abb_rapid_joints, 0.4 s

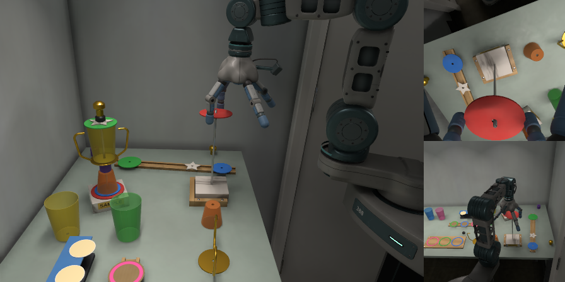R joints 38 0 -7 110 0 77 -48, 423 -278 272, 0 0 -100, 98 18 0, 160, tips 0 -126 136, 130 0 132, 0 76 159, -76 0 159. Torso joints 586. Base. Camera 746 456 553, -31 -86 -41, -95 31 5
MoveAbsJ [37.6,-0.4,-6.9,109.8,0.2,77.2,-47.8], vmax, fine, tool0;
g_MoveTo 160.4;
Set_thumb [0.0,-125.9,135.8];
Set_index [130.3,0.0,131.6];
Set_middle [0.0,75.7,158.9];
Set_ring [-75.8,0.0,158.9];
Set_torso [585.8];
Set_base [0.0,0.0,0.0];

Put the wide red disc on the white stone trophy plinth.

MoveAbsJ [37.5,-0.4,-6.8,109.2,0.2,77.8,-47.8], vmax, fine, tool0;
Set_thumb [0.0,-126.0,135.8];
Set_index [130.2,0.0,131.9];
Set_middle [0.0,74.8,159.1];
Set_ring [-74.8,0.0,159.1];
